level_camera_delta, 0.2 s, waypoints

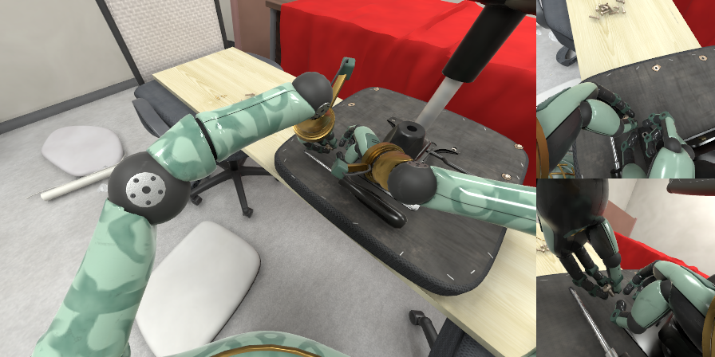R 151 332 346, -30 83 47, 30 -38 87, 5, tips 15 27 90, 15 52 91, 6 36 61. L 131 317 345, 75 65 12, 59 -58 -56, 2, tips 14 -37 104, 18 -51 106, 3 -52 105. Camera 422, 0 78 63, 100 0 0

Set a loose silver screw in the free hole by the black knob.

R504492486494510489499t500500500i500500500m500500500 L500500500500500500501t500500500i500500500m500500500
